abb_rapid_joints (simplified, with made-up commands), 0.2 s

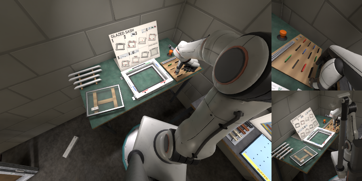R joints -10 12 118 -65 44 82, 616 -6 83, 1 -1 -100, 71 -70 1, 37, tips 21 26 177, 21 107 178, 9 62 105, -14 57 94, -31 56 84. Torso joints 470. Base. Camera 3 177 698, 46 15 -87, 32 -95 0
MoveAbsJ [-9.5,11.9,118.4,-64.7,44.4,82.2], v10, fine, tool0;
g_MoveTo 37.4;
Set_thumb [21.2,25.6,176.7];
Set_index [21.4,107.0,178.2];
Set_middle [9.1,61.5,105.3];
Set_ring [-13.8,56.7,93.7];
Set_little [-30.7,56.0,84.0];
Set_torso [469.7];
Set_base [0.0,0.0,0.0];

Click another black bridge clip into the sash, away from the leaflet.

MoveAbsJ [-8.3,13.5,120.1,-69.5,39.4,87.6], v150, fine, tool0;
g_MoveTo 37.5;
Set_thumb [21.3,25.3,176.8];
Set_index [21.3,106.7,178.2];
Set_middle [9.0,61.5,105.4];
Set_ring [-13.8,56.6,93.6];
Set_little [-29.8,56.0,83.5];
Set_base [-0.1,0.1,0.0];
